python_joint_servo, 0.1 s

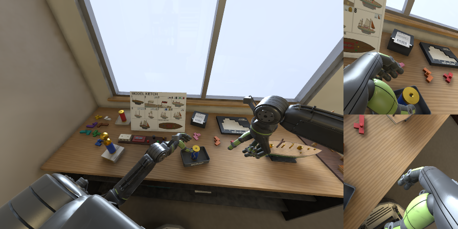R joints 98 29 -96 97 89 -92 129, 472 -85 260, -22 41 -88, 43 -77 -47, 75, tips 15 2 124, 24 92 126, 6 92 125, -10 40 66, -21 40 60. L joints -2 17 -12 118 15 -48 69, 493 125 144, 41 -72 -56, -87 -50 0, 62, tips 15 -8 124, 21 -86 126, 4 -85 125, -12 -85 121, -28 -88 110. Torso joints 459. Base. Head 27 39. Camera 99 39 679, 69 35 -64, 45 -89 0
right.servo_j([1.708, 0.503, -1.674, 1.691, 1.560, -1.613, 2.245])
right.gripper.move(0.075)
right.move_thumb(0.015, 0.002, 0.124)
right.move_index(0.024, 0.092, 0.126)
right.move_middle(0.006, 0.092, 0.125)
right.move_ring(-0.010, 0.040, 0.066)
right.move_little(-0.021, 0.040, 0.060)
left.servo_j([-0.031, 0.290, -0.205, 2.056, 0.267, -0.839, 1.210])
left.gripper.move(0.062)
left.move_thumb(0.015, -0.008, 0.124)
left.move_index(0.021, -0.086, 0.126)
left.move_middle(0.004, -0.085, 0.125)
left.move_ring(-0.012, -0.085, 0.121)
left.move_little(-0.028, -0.088, 0.110)
torso.move(0.459)
base.move(0.000, 0.000, 0.000)
head.move(0.471, 0.687)

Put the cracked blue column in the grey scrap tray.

right.move_thumb(0.015, 0.001, 0.125)
right.move_index(0.024, 0.092, 0.125)
right.move_middle(0.006, 0.092, 0.126)
right.move_little(-0.021, 0.040, 0.059)
left.servo_j([-0.041, 0.388, -0.139, 2.186, 0.362, -0.938, 1.244])
left.move_thumb(0.015, -0.007, 0.124)
left.move_middle(0.004, -0.086, 0.125)
head.move(0.468, 0.687)
